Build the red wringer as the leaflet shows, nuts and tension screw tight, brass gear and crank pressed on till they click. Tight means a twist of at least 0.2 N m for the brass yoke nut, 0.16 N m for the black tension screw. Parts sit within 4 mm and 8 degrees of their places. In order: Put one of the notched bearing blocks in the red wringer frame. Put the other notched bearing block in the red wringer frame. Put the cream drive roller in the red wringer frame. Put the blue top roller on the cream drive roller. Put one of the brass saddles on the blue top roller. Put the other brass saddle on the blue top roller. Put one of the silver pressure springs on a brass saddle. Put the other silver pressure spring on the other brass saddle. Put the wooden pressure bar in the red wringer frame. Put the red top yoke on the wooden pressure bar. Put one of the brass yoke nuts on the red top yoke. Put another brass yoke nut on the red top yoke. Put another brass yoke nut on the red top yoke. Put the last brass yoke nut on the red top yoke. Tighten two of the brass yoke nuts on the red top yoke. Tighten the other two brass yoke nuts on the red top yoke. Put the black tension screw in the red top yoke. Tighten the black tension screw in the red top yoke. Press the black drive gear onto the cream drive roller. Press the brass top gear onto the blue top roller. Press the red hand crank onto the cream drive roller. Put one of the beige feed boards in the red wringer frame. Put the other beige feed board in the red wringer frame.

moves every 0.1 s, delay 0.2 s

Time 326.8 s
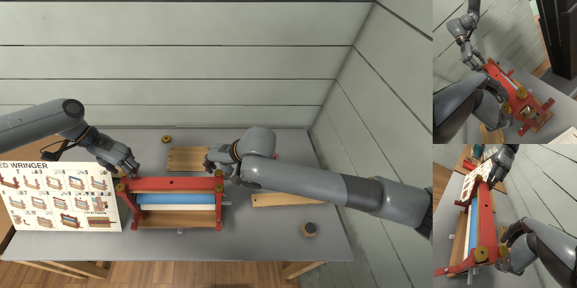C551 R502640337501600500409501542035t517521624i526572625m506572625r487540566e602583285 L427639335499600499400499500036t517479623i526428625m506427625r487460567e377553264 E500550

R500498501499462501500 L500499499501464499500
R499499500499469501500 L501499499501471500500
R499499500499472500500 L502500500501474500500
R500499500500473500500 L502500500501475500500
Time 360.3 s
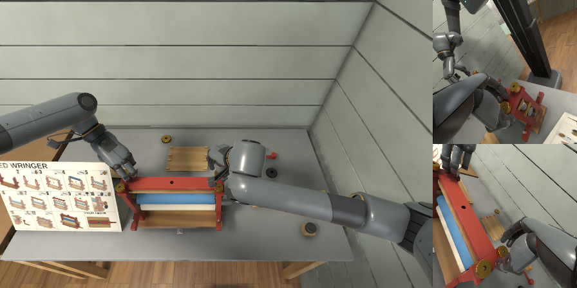C551 R502640337500600500453500588036t517521624i526573625m506573625r487540566e597596279 L427641336500600500415500553036t517480623i526427625m506428624r487460567e383560275 E500550

hold
R500501499 L502500500
R499502499t500503500i500496500m500497500 L502501499t500498500i500502500m500503500
Rt500505500i499493500m500494500 L501501499t500496500i500505500m500505500
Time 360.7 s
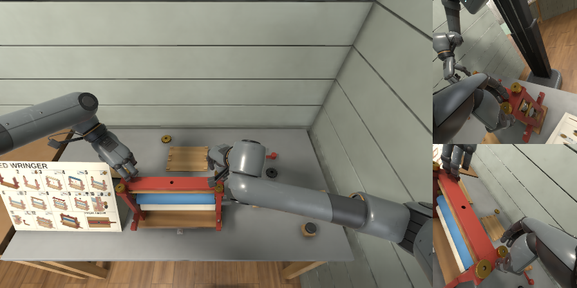C551 R502640337500600500453500588036t517521624i526573625m506573625r487540566e597596279 L427640336500600500415500553036t517480623i526427625m506428624r487460567e383560275 E500550

Rt500505500 Lm500505500
Rt500505500i499493500m500494500 Lt500496500i500505500m500505500
Rt500505500i499493500m500494500 Lt500497500i500505500m500505500
Rt500505500i499493500m500494500 Lt500497500i500505500m500505500
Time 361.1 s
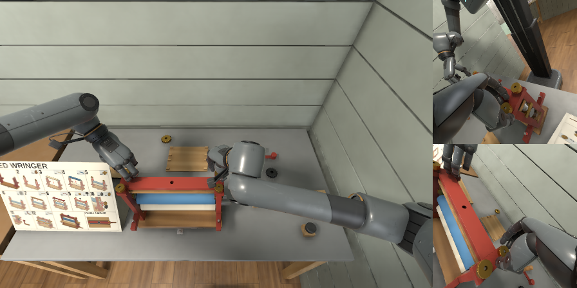C551 R502640337500600500453500588027t517525624i525567625m506568625r487540566e597596279 L428641336500600500415500553029t517477623i526431625m506432625r487460567e383560275 E500550

Rt500505499i499493499m500494499 Lt500497500i500505500m500505500
Rt501507498m500496498 Lt500501500i500505500m500501500
Rt502521493i499489496m500490495r500501498 Li500505500
Rt504533487i499483493m500485493r500500497 Li500505500
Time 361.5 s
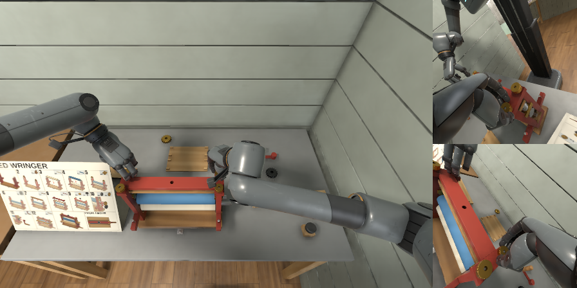C551 R502640337500600500453500588018t517528624i525561626m506563625r487540566e597596279 L428641336500600500415500553021t517474623i525437625m506437625r487460567e383560275 E500550

Rt504535485i498481492m500483492 Lt500493499i500503499m500504499
Rt504535485i498481492m500482492r500500497 L500500500t501481496i499508497m500510497r500500497
Rr500500497 Lt502479494i499509496m500511495
Lt502477493i499511496m500512495r500500497
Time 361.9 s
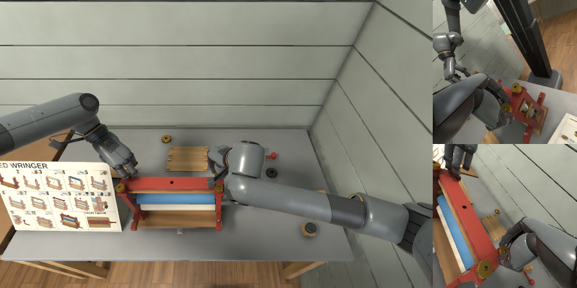C551 R502640337500600500453500588015t517530623i525560625m506563625r487540563e597596279 L428641336500600500415500553019t517474623i525440625m506437625r487460567e383560275 E500550

Rm500482491r500500497 L501500500500501500500t502476492i499511495m500513494r500500497
R501500500500505500500 L500500500500506500500t502477492r500500497
R501500500500511500500 L500500500500511500500r500500497
R501500500500514500500r500501498 L500499500499513500500i499510496r500500497
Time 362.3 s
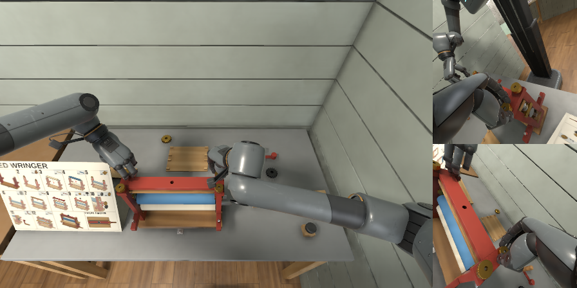C551 R502640337500600500454500589015t517530623i525560625m506562625r487540560e596597278 L428641336500600500416500554016t517472623i525441624m506438625r487460563e384561276 E500550

R502500500500513500500 L500499500499513500500
R502500500500508499500 L500499500500508500500r500499497
Rr500501499 L500499499t501475491i499513495m500515493
Lt501472489i499514494m500516492
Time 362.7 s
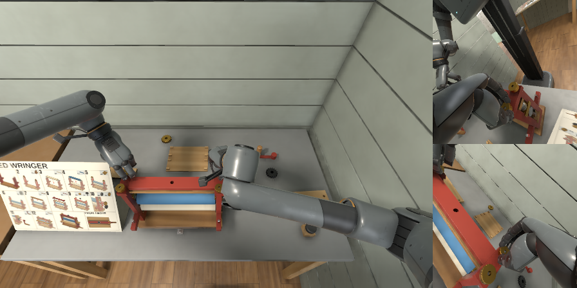C551 R502640337499600500470500595015t514530623i525559625m506563625r487541558e593600277 L428641336501600499426501568016t519471623i525441624m506438625r487460559e386562278 E500550

Rt509535485r500501499 Lt501469487i499516494m500518491r500499499
R503500500500502500500 L500499500500501501500
R503500500500507500500e498501501 L501499501500506501500i499515494r500499499
R504500501500511500500 L502499502500511500500r500499499
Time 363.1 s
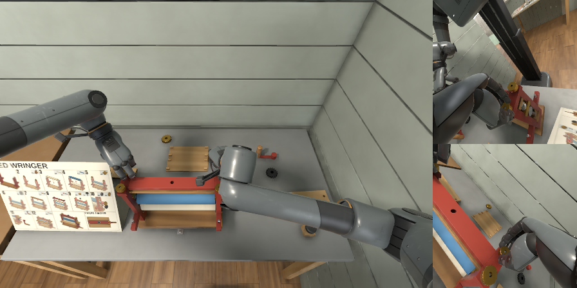C551 R502640337500600500472500596015t514530623i525559625m506564625r487542557e592600278 L428641336500600500428501569015t519471623i525441624m506438625r487459557e386562278 E500550

R505500501500514500500 L503499502500513500500
R505500501500515500500 L504499503501514500500
R505500500499515499500 L504499502501514500500
R506500500499514499500t512535485m500479490 L504499502500513501500t498470487i499517493
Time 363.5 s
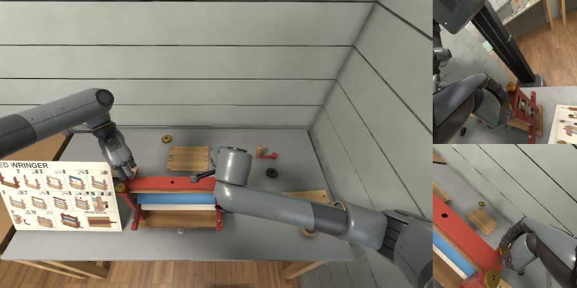C551 R502640337499600500490500600015t512530623i525559625m506564625r486542557e589603278 L428641337500600499442501582014t521470623i525441624m506438624r486457556e389563282 E500550

R506500500500509500500 L504499502500509501500
Lt495471488m500516492
R506500500500502499500t514535484
hold
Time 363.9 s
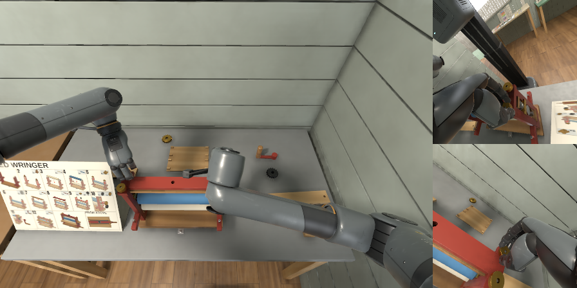C551 R502640337499600500502500600014t511531623i525558624m506564625r486542557e586605277 L429641337500600499453501588013t522469622i525440624m506439624r486457556e391564284 E500550

hold
R507500500500508500500t515535484 L505499502501507500500e503496505
R507500500500515500500 L506499503501514500500t494471488e506498508
R507500500499518499500 L507499503500517500500
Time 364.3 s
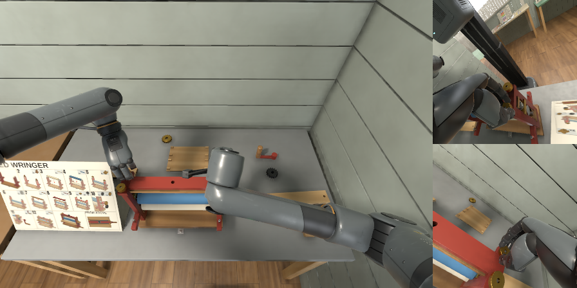C551 R502640337499600500506500600014t512531623i525559625m506565625r486542557e585606277 L429641337500600499456501590013t522469622i525440624m506439624r486457556e391563285 E500550

R507500500499518499500 L508499502500517500500t492472488
R509500499500518499500t500529486m500479490e485504501 L509499502501517500500
R510500497500516500500t495520490i499485494m500479491 L510498501501516500500m500518491
R509500495499510500500t494514493 L510498501501510500500
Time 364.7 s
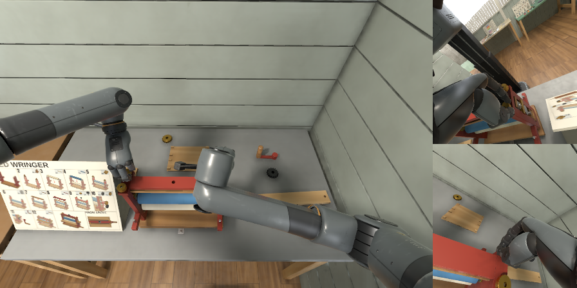C551 R503640338500600500531500595000t527549617i524554623m506562625r486542557e579608277 L429641336500600499479501598011t522467622i525441624m506437624r486457556e395564287 E500550

Rt495515493m500480491 Lt490475489
Rt495516492i499483493m500479490
hold
Rt496516492 Lt495481493i499512496m500514494
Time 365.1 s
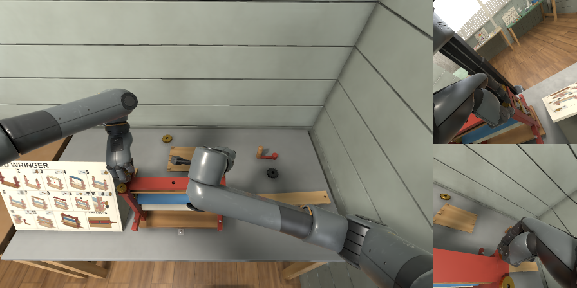C551 R503640338499600500538500592000t527549618i524557625m506563625r486542557e576609277 L429641336499600499486501599011t523467622i525441624m506437624r486457556e395564287 E500550

Rt495507497i499489495m500486493r500500502 Lt496493498i500504499m500505498
R509500495t493487503i501505499m500499497r500498506 Lt500501500i500499500m500499500
Rt492473506i502516500m500509499r500499506 Lt499502500
Rt488470506i501513500m500511499r500499505 L509498500t498502500i500499499m500498500
Rt485466506i501511500m500511500r500499505 Lt498502500i500500499m500498500
R506504493499500499500t483466505m500504501r500499504 L508498499501501499500t497506500i501495499m500495499r500501502
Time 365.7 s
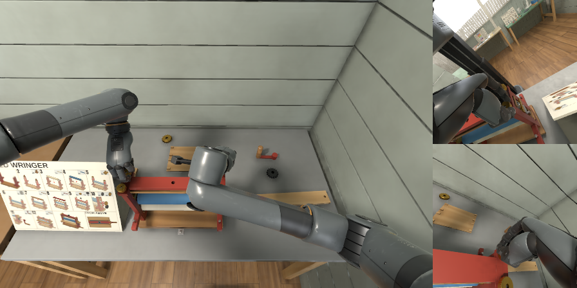C551 R503639338499600500539500592004t529545618i525565625m506566624r487541562e576609277 L429641337499600499487501599016t524468622i525437625m506435625r486457556e395564287 E500550

Rt486473501i500502500 Lt495511501i501491500m500491500r500501505
R502500500t498497500 L505499499t492511501i501490500m500494500r500503506
R499500501t501505500m500499500 L500501500t494507501i501494501r500502506
Rt500508500 L497501499t497501500i500499500r500501505
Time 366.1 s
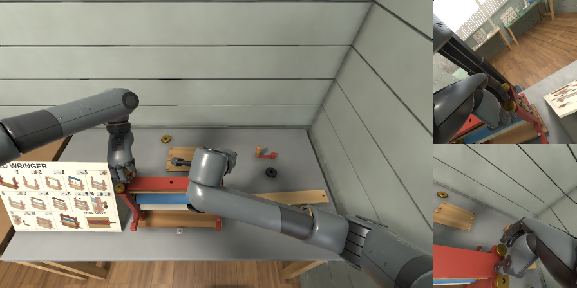C551 R503640338500600500539500592044t516512624i526573625m506573625r487540566e574609278 L429640337500600500488500599034t520478623i526429624m506428624r487459560e393564288 E500550

R498499499t501507500 L498500498500499500500i500501500r500500504
Rt501504500
R500499500 L501499500r500500502
R501498501 L500498501
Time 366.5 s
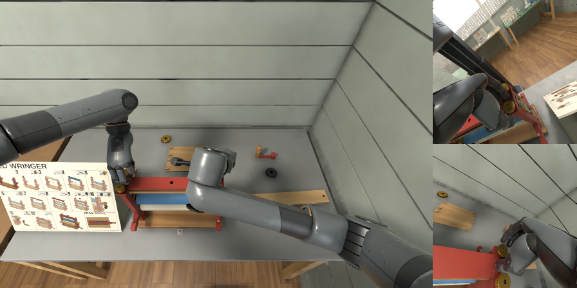C550 R503640337500600500539500592036t516520624i526573625m506573625r487540566e574609278 L429640337500600500487500599036t517480623i526427624m506427624r487460566e394564288 E500550

R501495501 L497496500
R500492500 L495495499500497500500
R500491499 L496496499500487500500
R500491499 L498498499500476500500
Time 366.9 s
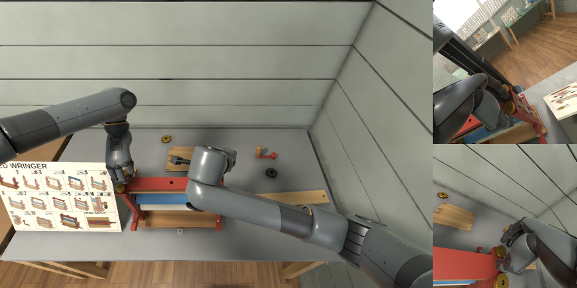C551 R503638337500600500539500592035t516521624i526573625m506573625r487540566e574609278 L428639337500600500486500599036t517480623i526427624m506427624r487460567e393564287 E500550

R499496500 L500500499500463500500
R497501501500497500500 L501501499500454500500e483493480
R498502501500489500500 L501500499500459499500
R499501500500480500500 L501500499500469499500
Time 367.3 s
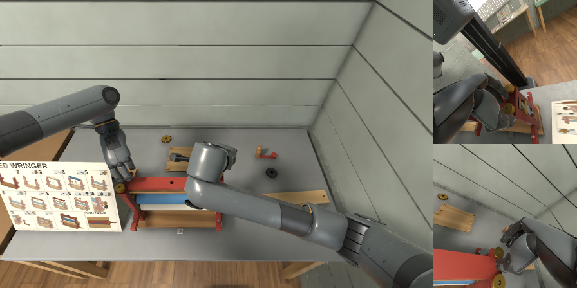C551 R502636338500600500538500592035t516521624i526573625m506573625r487540566e574609278 L428639336499600500445500584036t517480623i526427624m506427624r487460567e389563283 E500550

R501502499500469500500e533486500 L501502499500483499500
R502502499500460501500 L501504500
R502502500499456501500 L502504501
R501502500499456501500
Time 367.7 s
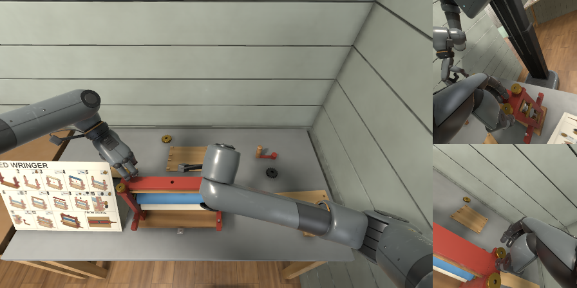C550 R502637338501600500502500600035t516521624i526573625m506573625r487540566e583606279 L428639336500600499418500557036t517480623i526427624m506427624r487460567e384560277 E500550

R500501500500464501500e527475503
R499501500500474501500
R499504499500486501500
R500506499
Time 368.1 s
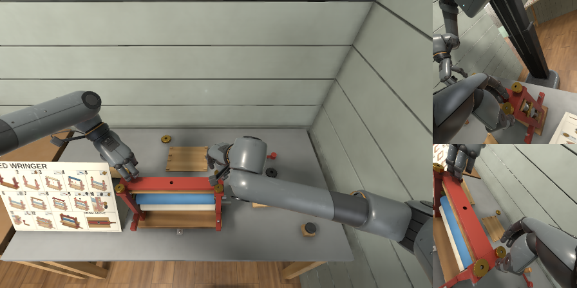C551 R502638337501600500446501584035t516521624i526573625m506573625r487540566e597595279 L428640336500600499418501557036t517480623i526427624m506427624r487460567e384561276 E500550

R501505500
hold
R500500500
hold
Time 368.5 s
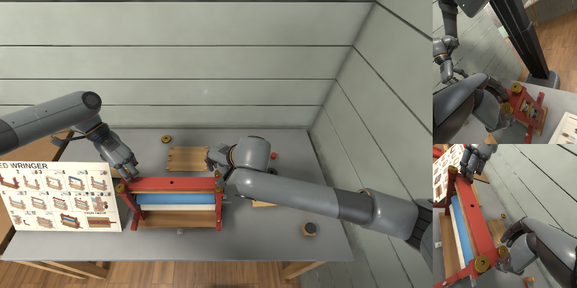C551 R502640337500600500440500580035t516521624i526573625m506573625r487540566e599593279 L428640336500600499418501557036t517480623i526427624m506427624r487460567e384561276 E500550

hold
R500501499 L499500499
R500502499t500503500i500497500m500497500 L498501498t500498500i500502500m500503500
Rt500505500i500495500m500494500 Lt500496500i500504500m500505500
Rt500505500 Li500504500
Rt500505500i500495500m500494500 Lt500496500i500504500m500505500
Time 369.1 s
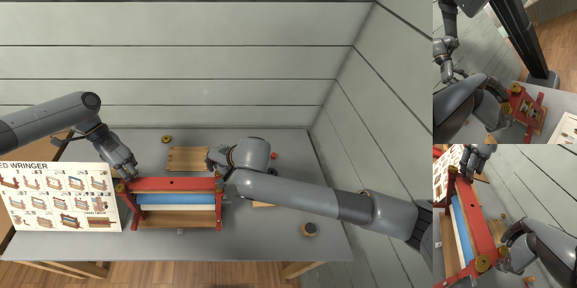C551 R502640337500600500440500580033t516522624i526571625m506571625r487540566e599594279 L427641336500600499418501557034t517479623i526428624m506429625r487460567e384561276 E500550

Rt500505500i500495500m500494500 Lt500497500i500504500m500505500
Rt500505500i500495500m500494500 Lt500497500i500504500m500505500
Rt501500500i500495500m500499500 Lt500497500i500504500m500505500
Ri500497500 Lt500496500i500504500m500500499
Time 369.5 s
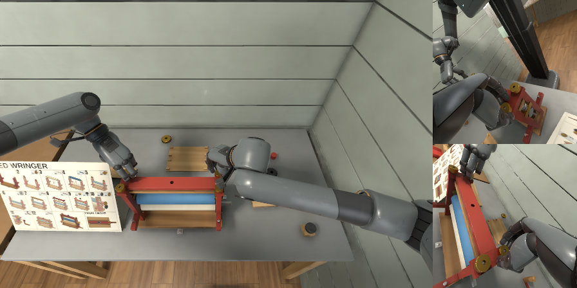C551 R502640337500600500440500580022t516527624i525566625m506565625r487540566e599594279 L427641336500600499418501557025t517475623i525432624m506434625r487460567e384561276 E500550

R500500500t501515496i500494498m500492497r500500499 L500501500t500501500i500504500m500499499
Rt502528491i499489496m500486494r500500497 Li500505500
Rt502528490i499488496m500486494 Li500505500
Rr500500497 Li500505500m500499500
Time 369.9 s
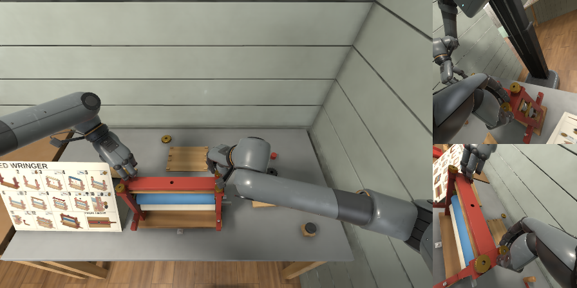C551 R502640337500600500440500580017t517529624i525563624m506563625r487540565e599594279 L428641336500600499418501557022t517474623i525438625m506434624r487460567e384561276 E500550

Rt503527490i499487496m500485494r500500497 Lt501494499i500502499m500502500
Rt503530488i499485495m500483493 Lt501484496i500506497m500506498r500500498
Rt503533485i499483493m500482491r500500497 Lt502482496i499507497m500507498r500500497
Rt503535484m500481491r500500497 Lt502483495i499508497m500507497
